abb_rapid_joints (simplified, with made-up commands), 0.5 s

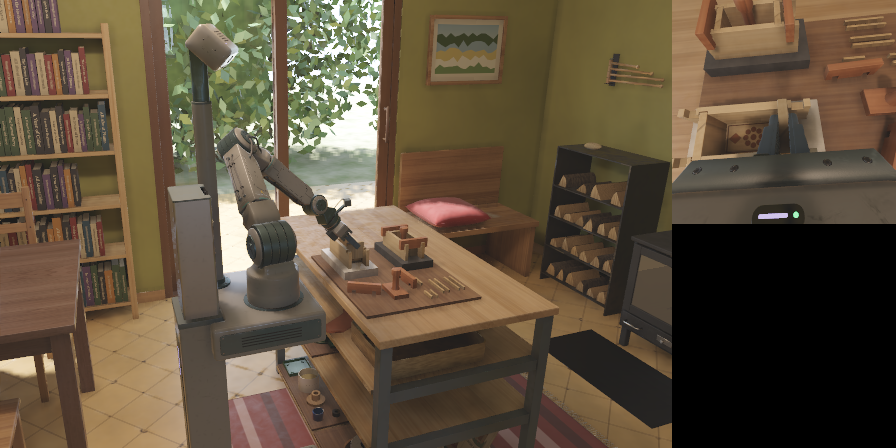R joints -98 55 -54 116 -135 -5 22, 445 378 117, 69 1 -72, 1 -100 0, 11. Torso joints 570. Base. Camera -319 -1431 863, 34 88 -32, 94 -35 1
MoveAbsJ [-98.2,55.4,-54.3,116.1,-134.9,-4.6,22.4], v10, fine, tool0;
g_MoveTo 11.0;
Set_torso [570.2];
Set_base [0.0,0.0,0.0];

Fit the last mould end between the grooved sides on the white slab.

MoveAbsJ [-97.0,56.2,-52.4,115.9,-134.2,-3.1,22.4], v30, fine, tool0;
g_MoveTo 0.0;
